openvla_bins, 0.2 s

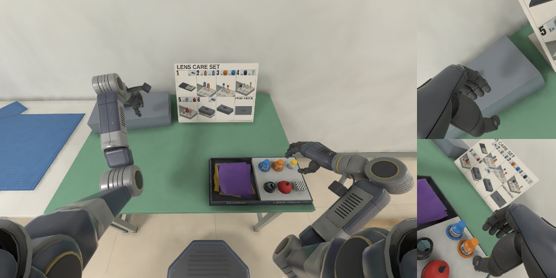R 311 84 581, -13 43 89, -49 -81 32, 47, tips 15 16 124, 21 78 126, 4 78 126, -13 78 122, -27 80 109. L -312 -134 733, -1 59 80, 15 80 -59, 44, tips 15 -17 124, 21 -76 125, 4 -77 125, -12 -77 122, -28 -79 109. Base. Head 0 52. Camera 1499, -1 -62 -78

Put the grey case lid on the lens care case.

126 127 129 128 128 128 126 128 128 128 128 128 128 128 128 128 128 128 128 128 128 128 126 128 131 128 128 128 119 128 128 128 128 128 128 128 128 128 128 128 128 128 128 128 152 160 128 128 128
